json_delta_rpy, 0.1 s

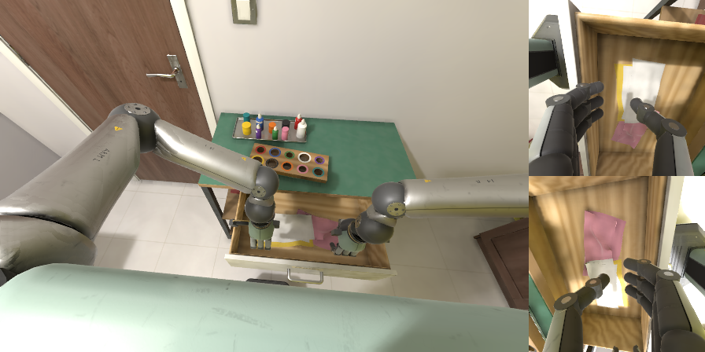R 345 -228 820, 16 0 -99, -99 0 -16, 21, tips 0 -20 145, 23 19 147, 0 18 147, -23 19 147. L 343 31 805, 2 -1 -100, 100 0 2, 39, tips 0 29 145, 23 -27 147, 0 -27 147, -23 -27 147. Base. Head 5 56. Camera 130 5 1491, 55 5 -83, 9 -100 0

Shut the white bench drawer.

{"right": {"position": {"x": -0.4, "y": -0.1, "z": 0.1}}, "left": {"position": {"x": 0.0, "y": 0.1, "z": 0.4}}, "base": {"forward": -19.5, "left": -1.8, "turn_left": 0.0}}
